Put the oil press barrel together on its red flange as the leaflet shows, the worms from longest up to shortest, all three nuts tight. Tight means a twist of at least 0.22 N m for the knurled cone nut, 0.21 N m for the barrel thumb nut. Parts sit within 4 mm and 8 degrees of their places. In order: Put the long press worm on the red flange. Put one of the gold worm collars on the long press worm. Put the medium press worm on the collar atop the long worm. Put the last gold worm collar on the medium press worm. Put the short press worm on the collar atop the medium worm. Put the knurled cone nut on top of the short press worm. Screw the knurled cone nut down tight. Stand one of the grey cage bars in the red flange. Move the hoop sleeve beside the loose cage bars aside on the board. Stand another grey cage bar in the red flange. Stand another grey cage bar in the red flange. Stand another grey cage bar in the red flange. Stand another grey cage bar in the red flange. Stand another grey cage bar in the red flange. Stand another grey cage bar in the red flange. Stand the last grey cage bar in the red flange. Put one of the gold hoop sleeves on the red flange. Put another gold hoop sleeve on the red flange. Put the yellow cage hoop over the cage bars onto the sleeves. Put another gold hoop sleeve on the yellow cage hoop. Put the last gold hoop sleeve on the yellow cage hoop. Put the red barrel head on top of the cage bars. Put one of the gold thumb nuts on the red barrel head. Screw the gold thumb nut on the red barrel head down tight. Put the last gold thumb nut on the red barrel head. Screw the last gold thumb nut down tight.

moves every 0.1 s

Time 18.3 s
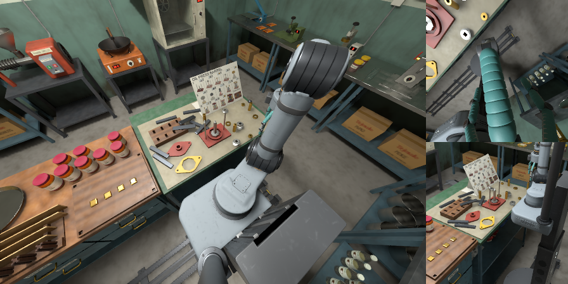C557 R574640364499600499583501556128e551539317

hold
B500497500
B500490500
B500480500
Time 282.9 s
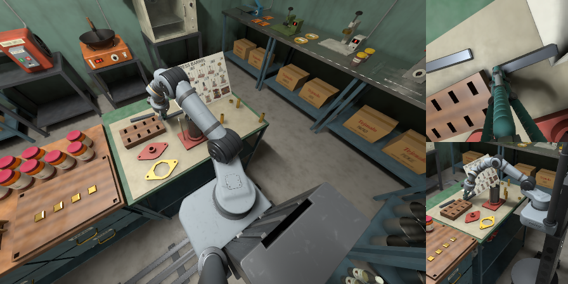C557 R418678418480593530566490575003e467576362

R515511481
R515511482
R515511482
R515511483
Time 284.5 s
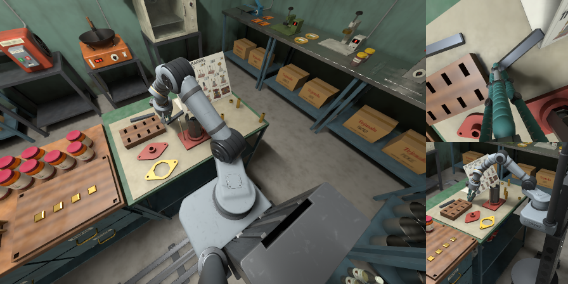C557 R426674408481594528566491574020e474566356

R500484500
R500492500
R500498500
hold
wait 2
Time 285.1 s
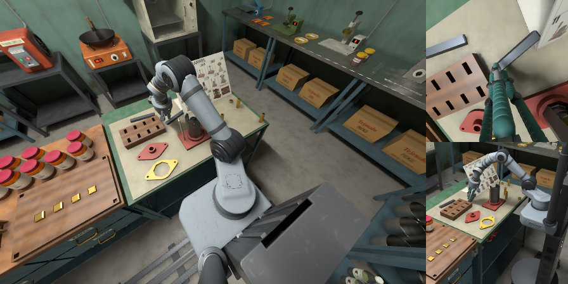C557 R426669408481594528566491575020e475564355

R499505501
R498510502501500501500
R498513502
R499513501501499500500
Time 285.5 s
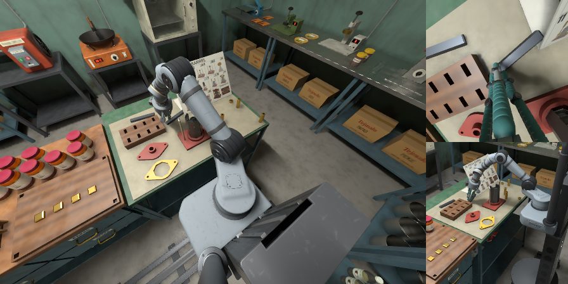C557 R425673409480594529566491574020e474566356

R499510501501499500500
R499505501501500501500
R500492501
R500480500
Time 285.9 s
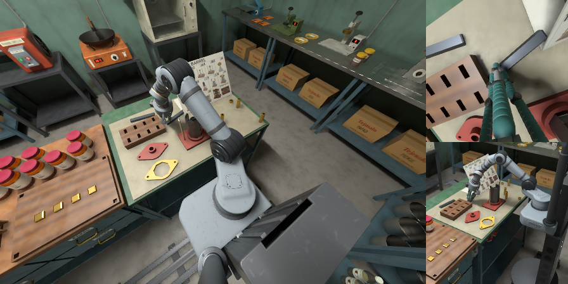C557 R425674409480593530566490575020e474567356

R500478500
R500483500
R500491500
hold
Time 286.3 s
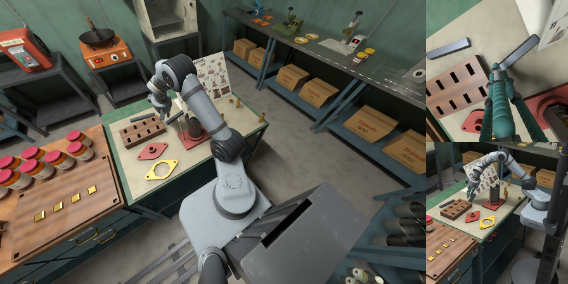C557 R425667409480593530566491575020e476563355

hold
hold
hold
R503500505497505499507
R507500510494510497518
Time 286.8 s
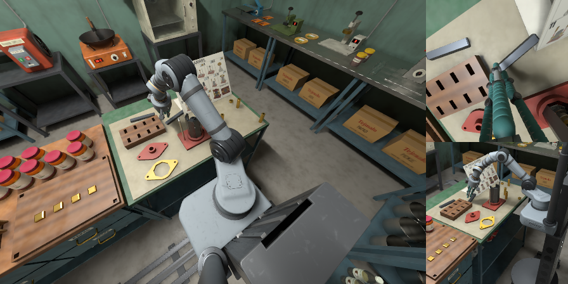C557 R425667410481594529568491573020e475563355

R510501515490515496500
R512501516487519496524
R512501516486521496500
R511501514486521495515
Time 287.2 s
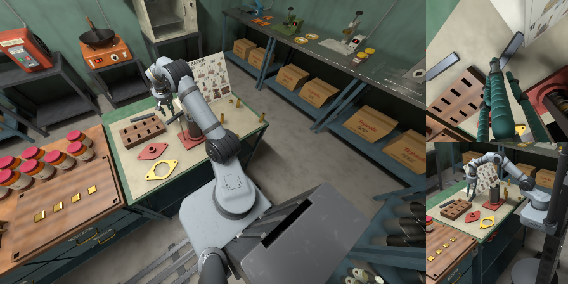C557 R430667416493599515584498554050e471572363

R510502513488519495500
R510503513490516496500
R509505511494510498500
R506506509
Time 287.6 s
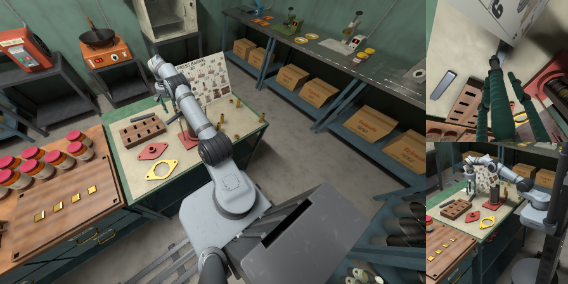C557 R434668421500600500594500533057e467589372

R503504506
R501502504
hold
hold
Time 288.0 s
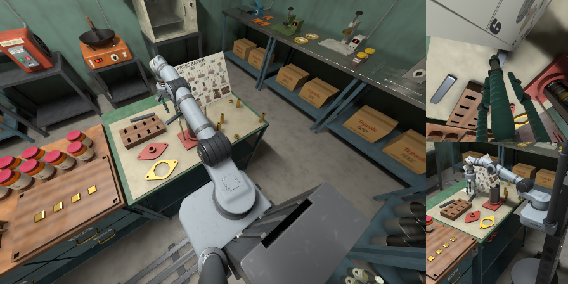C557 R435669423500600500594500533057e466593373

hold
R497506496
R494512494
R493515494
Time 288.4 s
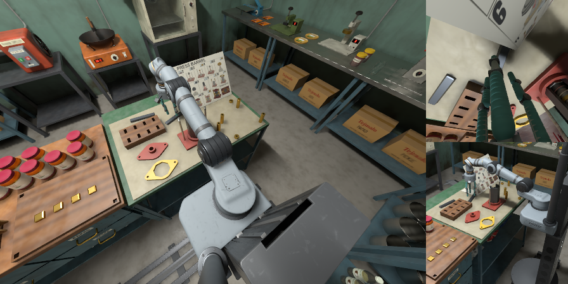C557 R434671422500600500594500533057e466592373

R495515495
R497514497
R499512499
R499511499
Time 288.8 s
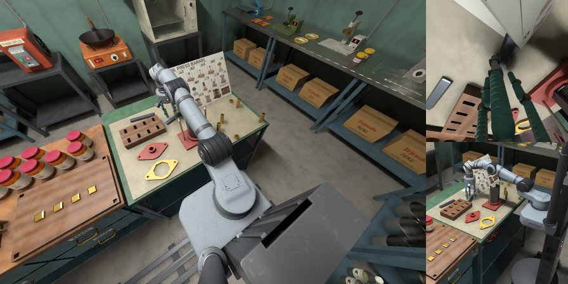C557 R432677420500600500594500533057e465593372

R499510500
R499506500
hold
R500500500
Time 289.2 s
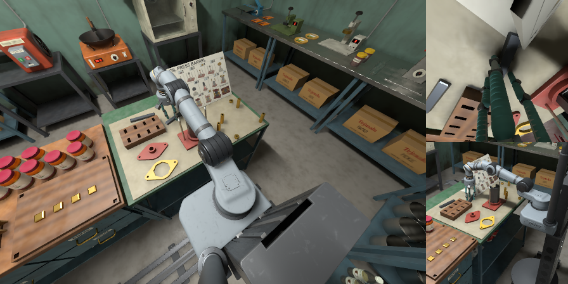C557 R432680420500600500594500533057e465594373

R500500500500500500483
hold
hold
hold
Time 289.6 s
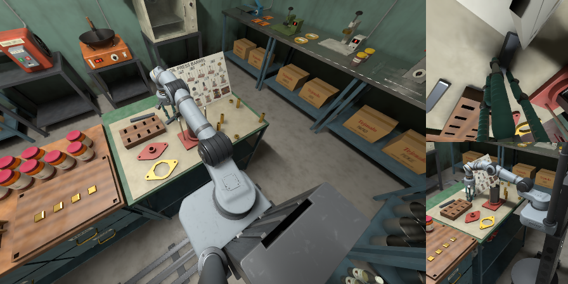C557 R432680420500600500594500533046e465594373

hold
R500500500
R500500500500501500494
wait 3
R500500500500500500500
hold
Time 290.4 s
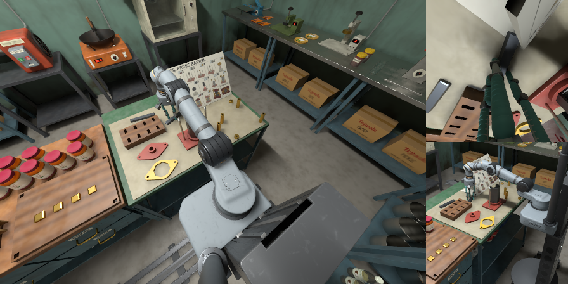C557 R432680420500600500595500532045e465594373

hold
R500500497500494500500
R500500493500488500500
R501501487500480500500
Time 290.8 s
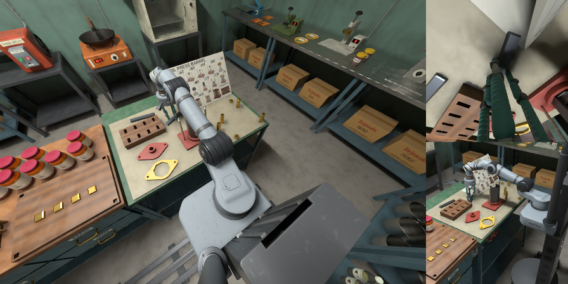C557 R432680418500600501590500544045e465591372

R502501483500474500500
R503501480499474500500
R505501478499479499500
R510501475499491499500
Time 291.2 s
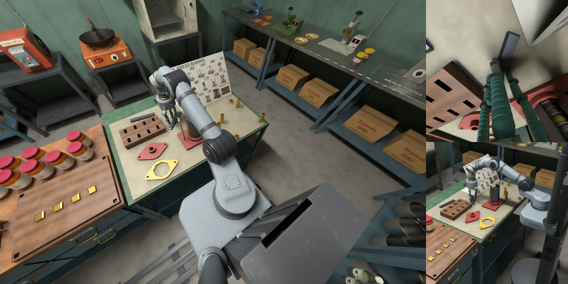C557 R434680410500600501570499571044e467582368

R514501471499503500500
R517501476499513500500
R517501486499520500500
R516501498498526500500
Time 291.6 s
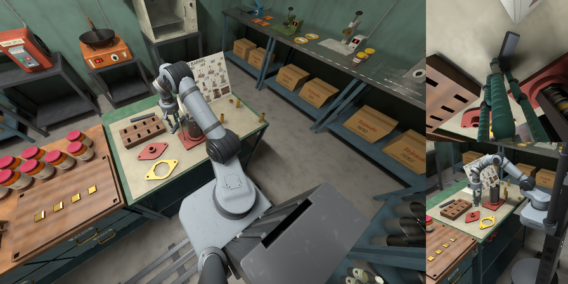C557 R440680402499600501584500554043e472573364

R516501505498531500500
R516502509499532500500
R517502510500530500500
R522502513500521500500
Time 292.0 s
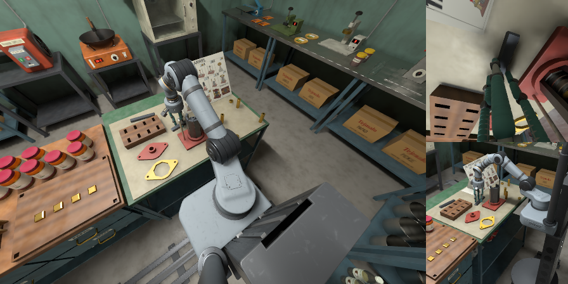C557 R447680405500600500599500514043e475572366

R527502518500512500500
R531502521500506500500
R532502522500504500500
R532502522500504500500
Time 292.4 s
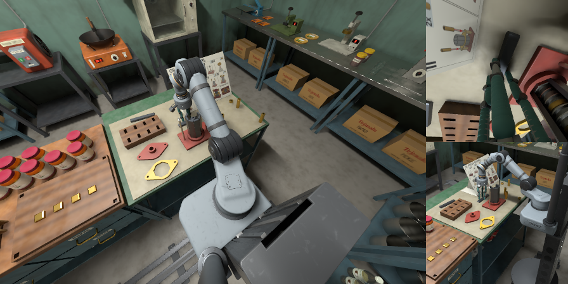C557 R459680413500600500600500504043e483572371

R532502522500504500500
R532502522500504499500
R532502522500503499500
R532502522501503500500
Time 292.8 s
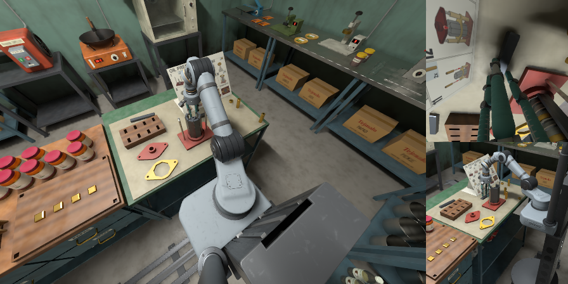C557 R472680422500600500600500499043e491574375

R533502522501504500500
R533502523501504499500
R532502522500504499500
R533502520500505499500
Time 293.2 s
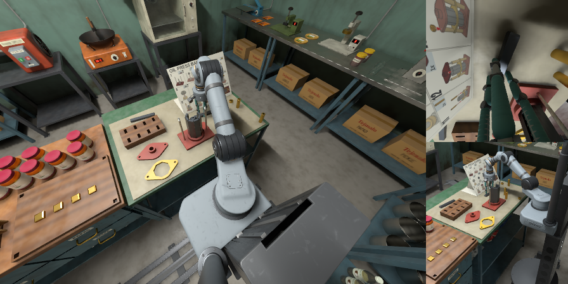C557 R485680430500600499600500493043e499578380

R534502517501508500500
R536502511501515500500
R539502506501521499500
R539502502500523499500
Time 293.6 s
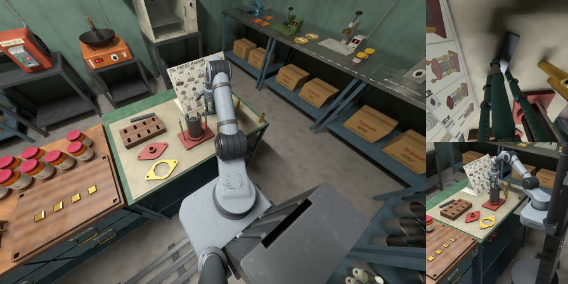C557 R497680434499600500596501473042e507579382

R539502501500523500500
R539502501500523500500
R539502499500524499500
R537502495500524499500
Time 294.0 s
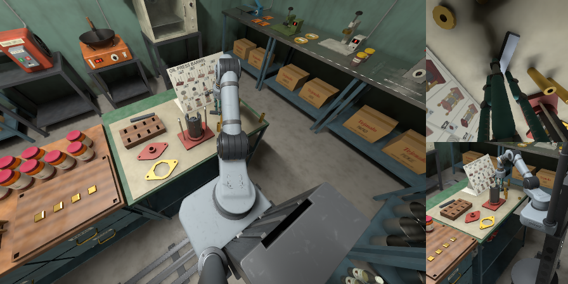C557 R513680434500600500581501442042e516577383

R535502490500525500500
R532502483500526500500
R530502477500526500500
R528502475499525500500
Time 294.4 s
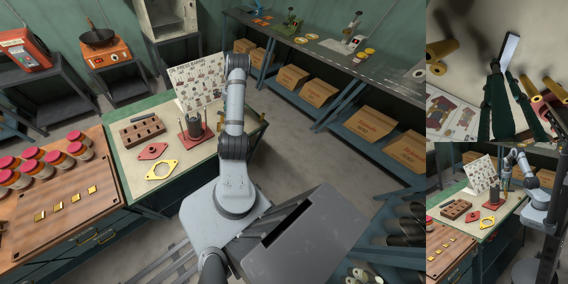C557 R528680427499600501551501414042e524571379

R528503475499525500500
R528503475499525500500
R528503473499524500500
R526503472499518500500
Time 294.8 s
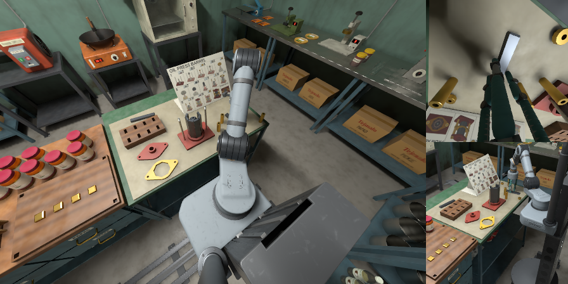C557 R538680418500600502521502402042e531565374

R524503471498511500500
R522503469498506500500
R522503468499504500500
R522504468499503499500
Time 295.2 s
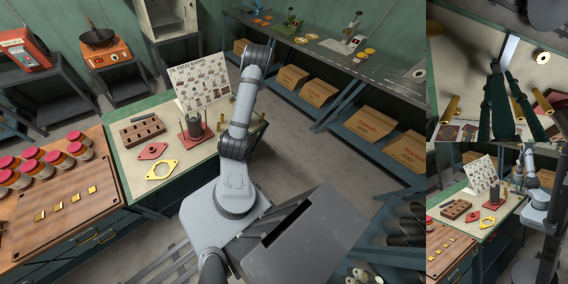C557 R548680404500600502509502400042e537560368

R521504470498502499500
R516504475498502500500
R512504481
R507504489
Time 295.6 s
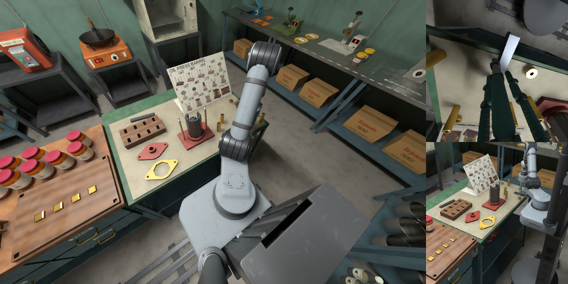C557 R554680395500600502507502400042e541557363

hold
hold
R501502499499500500514
R500501500
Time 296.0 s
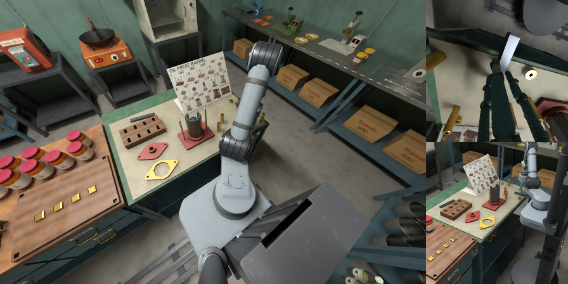C557 R554680394499600501506501400046e542557363

R500500501
R500497501499500499500
R501492500
R502486498498501500500
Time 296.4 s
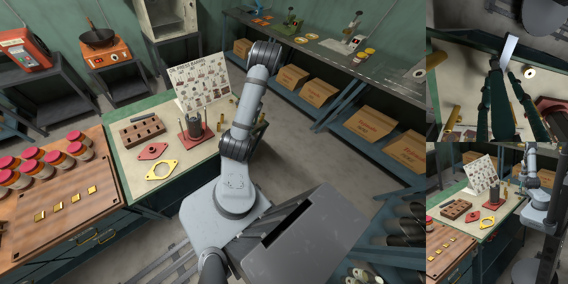C557 R554677394500600500506500400056e541556362

R505482492498503500500e503489488
R509483485499507500495
R515491474500519500500
R518501466500530500493
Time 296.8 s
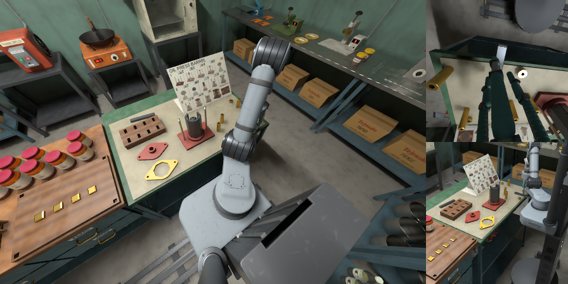C557 R559672386500600499486499401049e543551356

R517506468500531500500
R514506473500526499500
R510506481499515499500
R505506488499505500500
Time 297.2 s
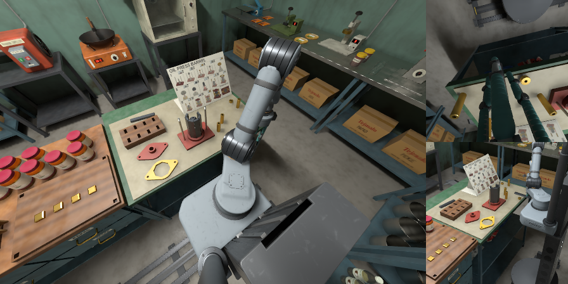C557 R565675376500600499456499410049e547550351

R503504494
hold
hold
R500500500
hold
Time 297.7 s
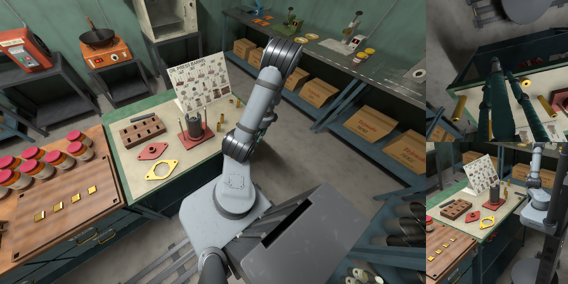C557 R565675375500600498456499410049e549550351

hold
R498505503501500500500
R496510506502501499500
R496513505
